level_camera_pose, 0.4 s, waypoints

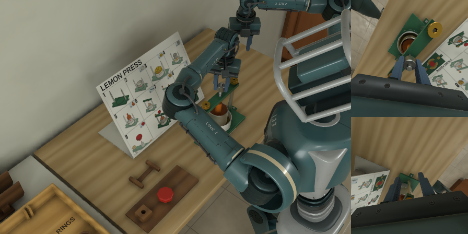R 257 939 1247, 0 100 0, 100 0 -1, 42. L 169 969 1055, 1 100 0, -96 1 27, 27. Base. Camera 2033, 1 73 68, 100 -1 0
R564735562500600500600500499042 L542742514501600500404501527027 B500500500

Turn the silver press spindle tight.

L542743514501600501455500589014
